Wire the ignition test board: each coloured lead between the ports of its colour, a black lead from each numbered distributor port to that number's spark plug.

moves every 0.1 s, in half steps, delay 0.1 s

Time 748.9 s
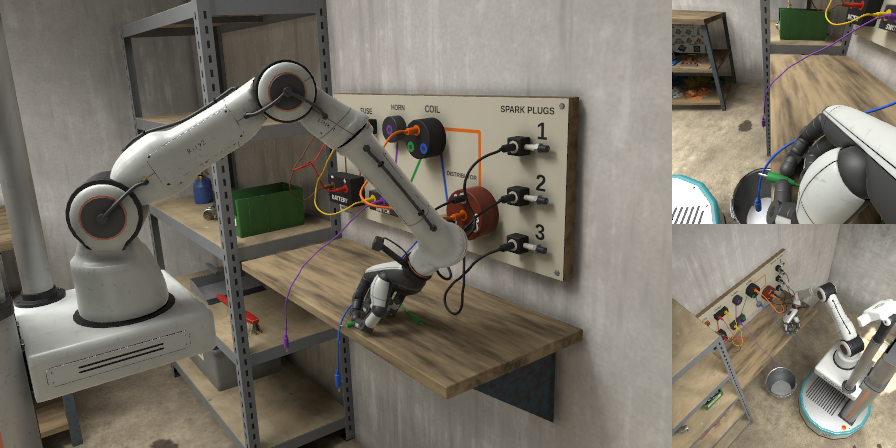C515 R502636552449585490481500598000t525552653i527579655m509562596r486558585l470557577e477508511

Rt501515493i502485492m500500496r499501496l500501497
Rt502518492i503482491m500501496r499501497l500501497
Rt502521490i504480489r500502498
Rt503524488i505478487m500502498r500502498l500501498
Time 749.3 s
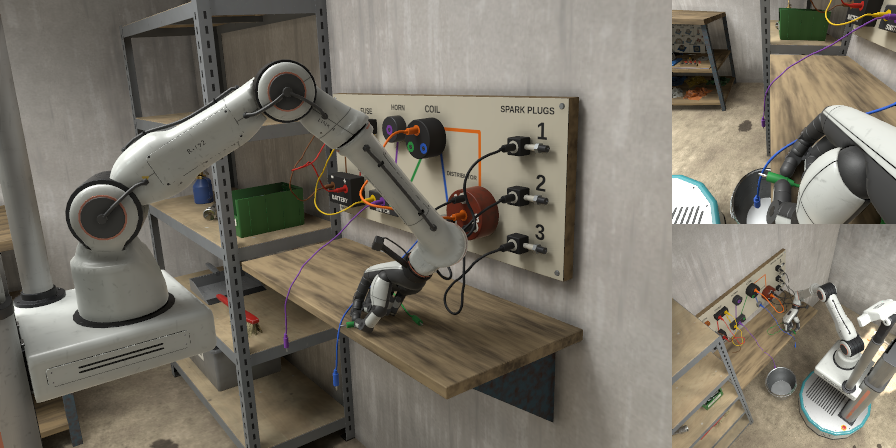C515 R502636552449585490481500598000t525552654i526578656m509562591r486559581l469558573e477508511

Rt503525486i505476485l500501499
Rt503526486r499502499
hold
hold
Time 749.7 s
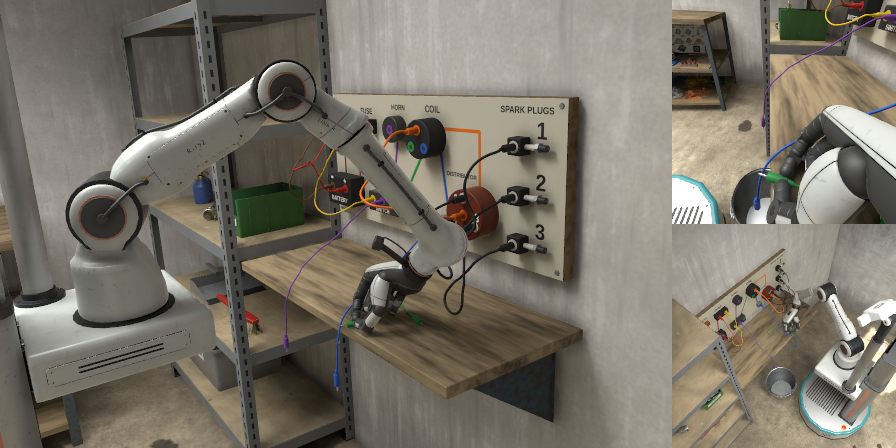C515 R502636552449585490481500598000t525552654i526578656m509564589r485561579l469559572e477508511

R498504498
hold
hold
hold
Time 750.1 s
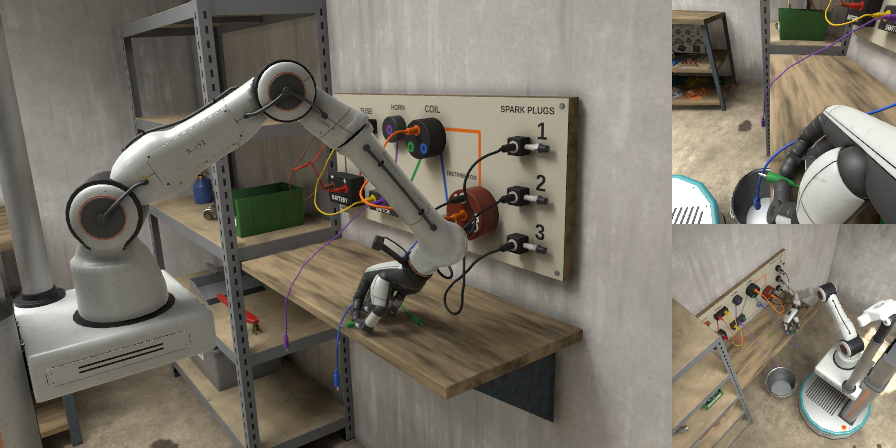C515 R502636552449585490481500598000t525552654i526578656m509564589r485561579l469559572e477508511

hold
hold
hold
hold
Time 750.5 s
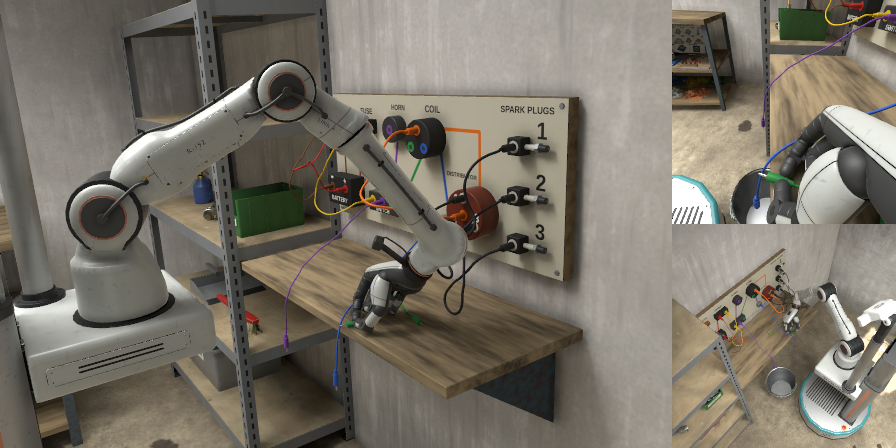C515 R502636552449585490481500598000t525552654i526578656m509564589r485561579l469559572e477508511

R488492482
R476480465
R471464448500502500500t503525486i505476485
R474454438
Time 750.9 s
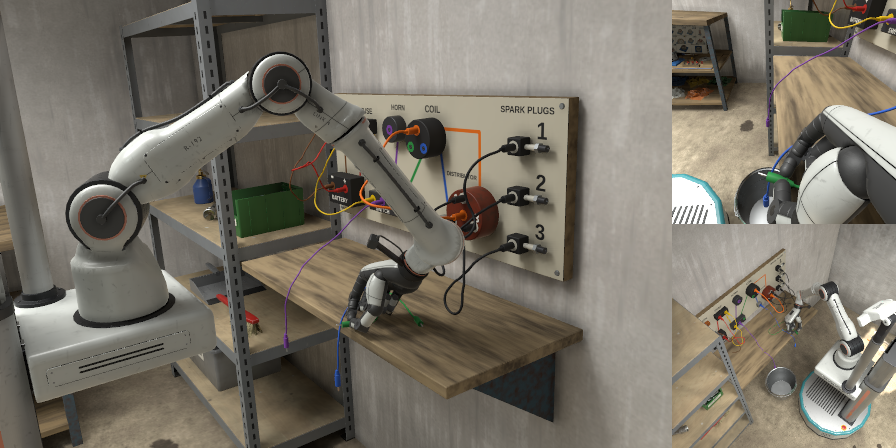C515 R499633547449586490481500598000t525552655i526578657m509564589r485561579l469560572e475504509

R482440425497506504500t503526485i505475484
R491430420497514508500
R504420424495520509500
R515412431494524511500
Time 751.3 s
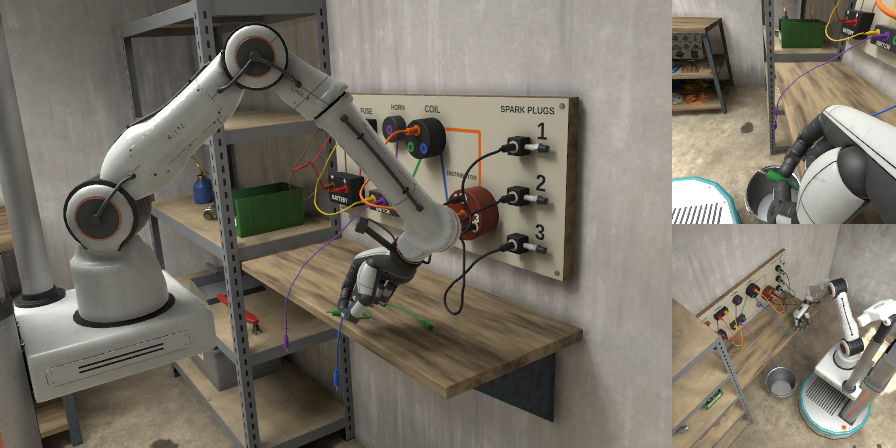C515 R496617530446584494491501600000t525553655i527578657m509564589r485561579l469560572e466491498

R526408441494526513500
R530406443494526513500
R531404448494526513500
R528404453494528513500
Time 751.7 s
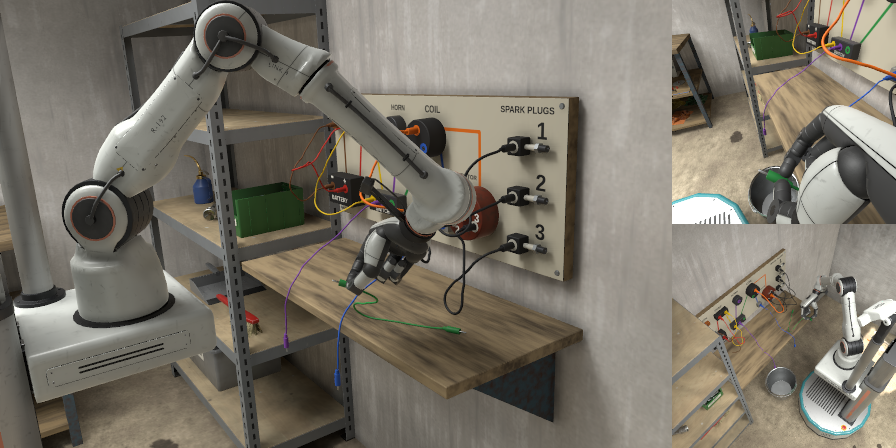C515 R501599521440580502508504600000t525553655i527578657m509564589r485561579l469560572e461486492

R525398463494528513500
R519394478494528513500
R513392494494528513500
R507392505494526513500
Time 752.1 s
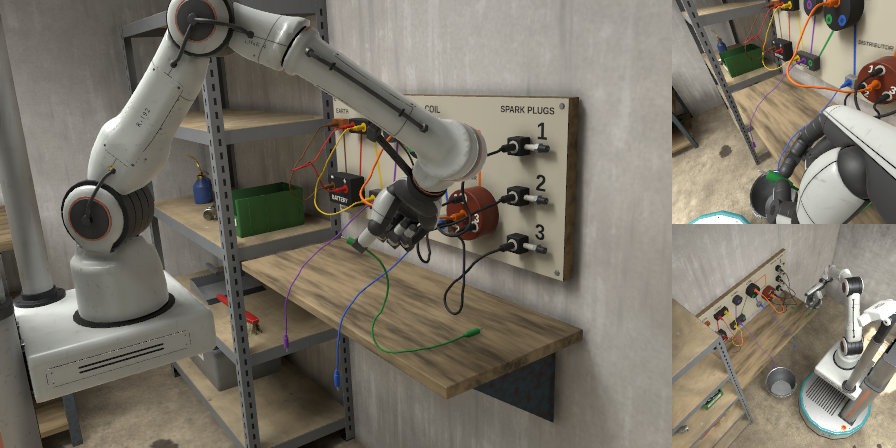C515 R505577515435575512529510595000t525553655i527578657m509564589r485561579l469560572e453480488

R505394511494526513500
R505392511494526511500
R505392511496526512500
R503394510496526512500
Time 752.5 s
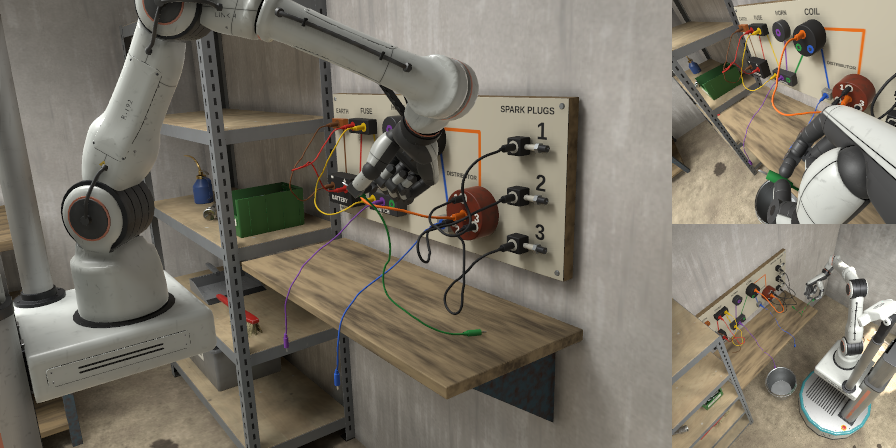C515 R506553518433571522546517587000t525553655i527578657m509564589r485561579l469560572e442473489

R503392510496528512500
R502396512496528512500
R495402524496528512500
R485414534494528511500
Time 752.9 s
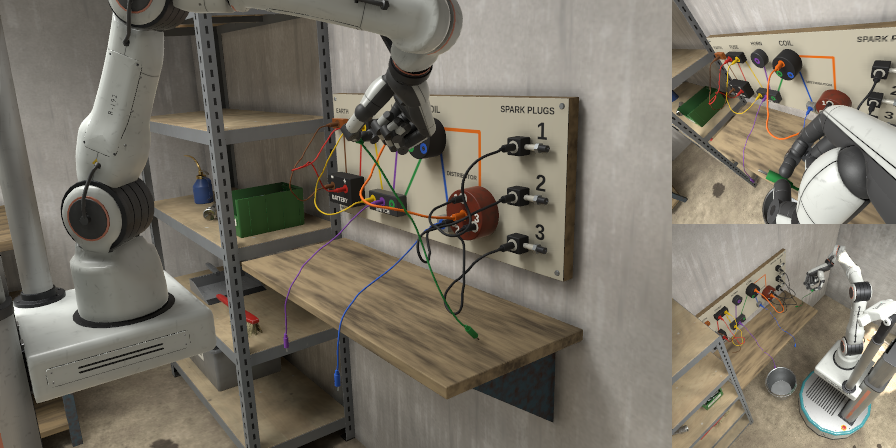C515 R507530523433566534562525574000t525553655i527578657m509564589r485561579l469560572e432468490

R469438550494528511500
R457464565497526510500
R452480572497526510500
R450486572497524510500
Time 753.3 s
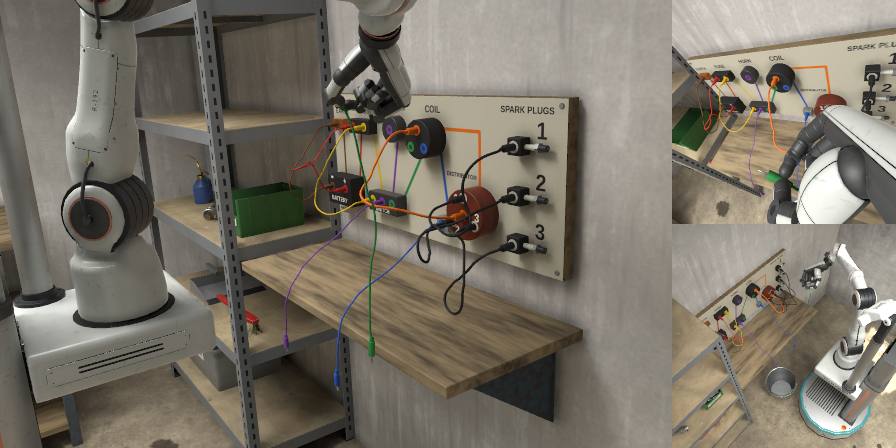C515 R500518536436562545573533559000t525553655i527578657m509564589r485561579l469560572e417464494

R450488570497524508500
R453490568497522508500
R453490568497522508500
R455490565495522507500
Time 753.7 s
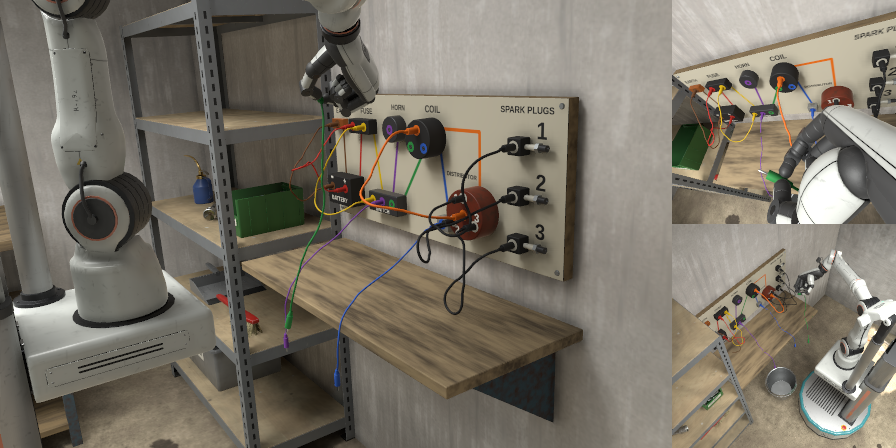C515 R489516553440559554580540545000t525553655i527578657m509564589r485561579l469560572e400462497

R455490563495522505500
R458496557497520506500
R461508553497522508500
R464522546497522508500
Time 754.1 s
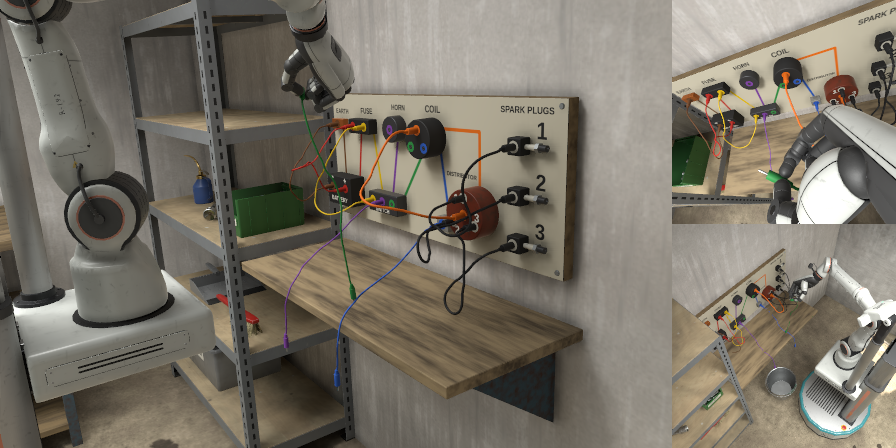C515 R480515567446558561583546531000t525553655i527578657m509564589r485561579l469560572e386463494

R463550537495524507500
R466576530495526507500
R469594524495528509500
R469600522495528509500
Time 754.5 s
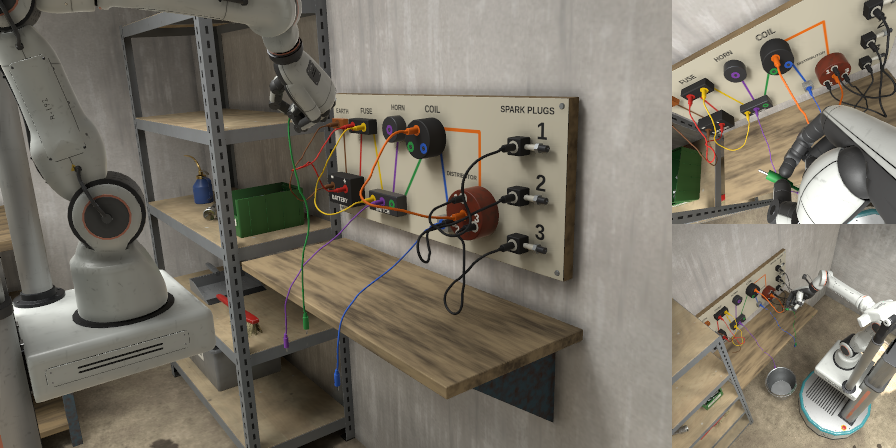C515 R473527576454557568584552514000t525553655i527578657m509564589r485561579l469560572e377466489

R471596518495526507500
R472594516495526507500
R474588515495524507500
R474586515495524509500
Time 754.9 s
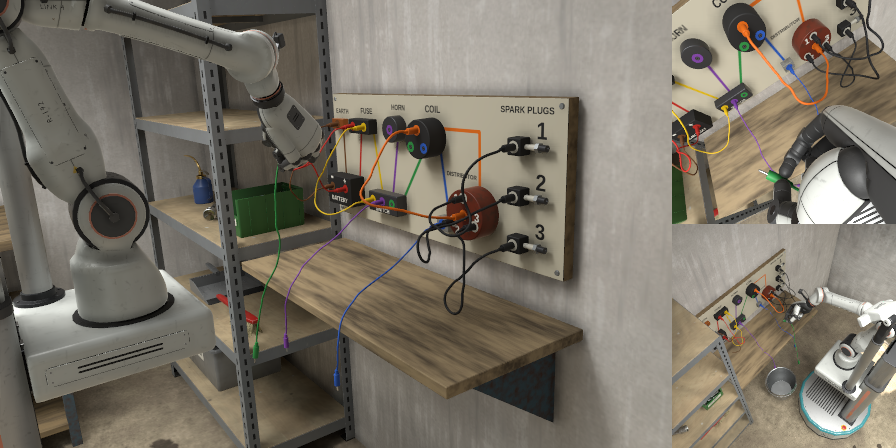C515 R467547582463556574581558496000t525553655i527578657m509564589r485561579l469560572e374467483

R480580517495522507500
R485576518495522507500
R501568522495522507500
R514564528495522507500
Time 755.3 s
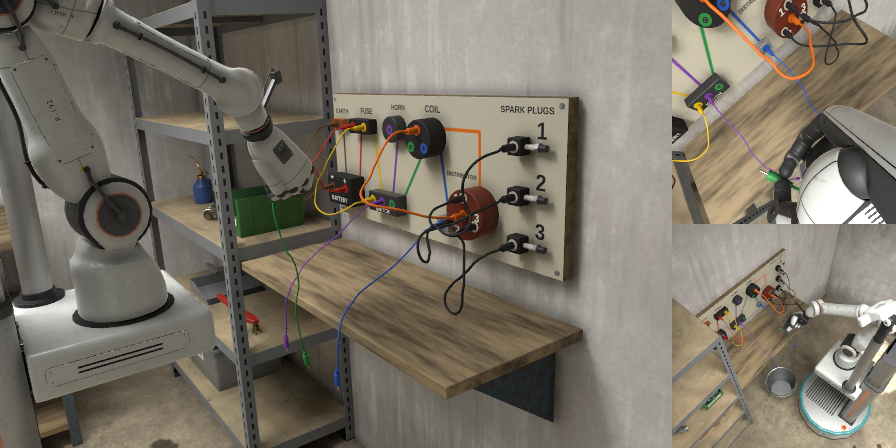C515 R464564586472557578576563481000t525553655i527578657m509564589r485561579l469560572e378466480

R531556536495522507500
R545552540495522507500
R555548544495522507500
R557546544495524507500
